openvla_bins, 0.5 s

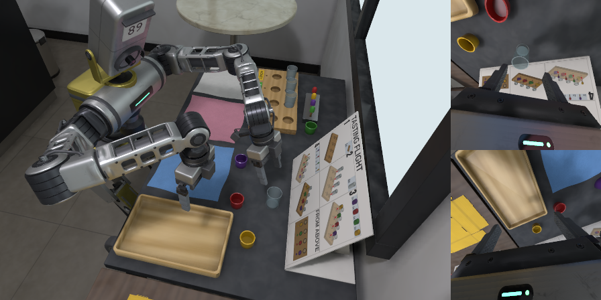R -71 100 823, -1 68 73, 43 -66 62, 110. L 138 67 967, 26 79 56, 59 -58 55, 72. Base. Camera 1665, 1 -68 -73

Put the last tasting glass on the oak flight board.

128 128 128 128 128 128 255 133 156 138 129 129 130 168 128 128 128
